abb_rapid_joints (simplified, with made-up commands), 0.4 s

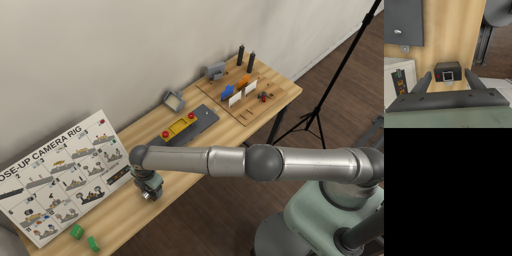R joints -61 65 -34 59 33 65 109, 515 487 54, 0 -1 -100, -98 -18 0, 82. Torso joints 577. Base. Camera 85 679 1060, 42 -39 -82, -67 -74 1
MoveAbsJ [-61.3,64.7,-33.7,59.1,33.3,64.9,109.2], v10, fine, tool0;
g_MoveTo 82.4;
Set_torso [576.9];
Set_base [0.0,0.0,0.0];

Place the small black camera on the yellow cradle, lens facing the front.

MoveAbsJ [-61.1,66.0,-33.1,59.2,33.6,63.4,109.0], v50, fine, tool0;
Set_base [0.0,-0.1,0.0];
